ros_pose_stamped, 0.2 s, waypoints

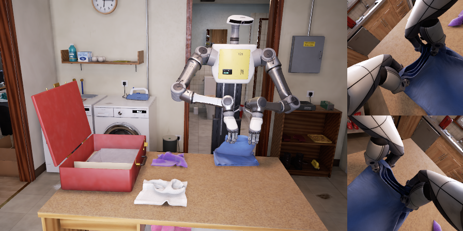R 565 -40 149, -23 -5 -97, 94 24 -24, 0, tips 18 48 132, 27 62 137, 7 61 136, -11 53 131. L 563 80 148, -24 5 -97, -94 24 24, 0, tips 19 -50 131, 25 -65 137, 5 -61 137, -11 -54 131. Base. Camera 2144 -264 729, -96 -8 -27, -9 100 1
right_pose: {position: {x: 0.5645, y: -0.0403, z: 0.1494}, orientation: {x: -0.610, y: -0.783, z: 0.090, w: 0.078}}
right_gripper: {position: 0.0000}
right_thumb: {thumb_x: 0.0183, thumb_y: 0.0480, thumb_z: 0.1318}
right_index: {index_x: 0.0272, index_y: 0.0617, index_z: 0.1365}
right_middle: {middle_x: 0.0068, middle_y: 0.0610, middle_z: 0.1364}
right_ring: {ring_x: -0.0113, ring_y: 0.0530, ring_z: 0.1315}
left_pose: {position: {x: 0.5632, y: 0.0802, z: 0.1475}, orientation: {x: 0.608, y: -0.784, z: -0.094, w: 0.079}}
left_gripper: {position: 0.0000}
left_thumb: {thumb_x: 0.0187, thumb_y: -0.0501, thumb_z: 0.1313}
left_index: {index_x: 0.0251, index_y: -0.0649, index_z: 0.1366}
left_middle: {middle_x: 0.0054, middle_y: -0.0611, middle_z: 0.1365}
left_ring: {ring_x: -0.0111, ring_y: -0.0538, ring_z: 0.1313}
base: {forward: 0.0000, left: 0.0000, turn_left: 0.000}

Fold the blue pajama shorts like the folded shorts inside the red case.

right_pose: {position: {x: 0.5776, y: -0.0405, z: 0.1351}, orientation: {x: -0.609, y: -0.781, z: 0.109, w: 0.090}}
right_thumb: {thumb_x: 0.0224, thumb_y: 0.0822, thumb_z: 0.1117}
right_index: {index_x: 0.0197, index_y: 0.0343, index_z: 0.1234}
right_middle: {middle_x: 0.0058, middle_y: 0.0459, middle_z: 0.1282}
right_ring: {ring_x: -0.0112, ring_y: 0.0527, ring_z: 0.1309}
left_pose: {position: {x: 0.5765, y: 0.0807, z: 0.1327}, orientation: {x: 0.607, y: -0.782, z: -0.111, w: 0.089}}
left_thumb: {thumb_x: 0.0228, thumb_y: -0.0815, thumb_z: 0.1127}
left_index: {index_x: 0.0205, index_y: -0.0354, index_z: 0.1228}
left_middle: {middle_x: 0.0054, middle_y: -0.0456, middle_z: 0.1285}
left_ring: {ring_x: -0.0112, ring_y: -0.0541, ring_z: 0.1313}
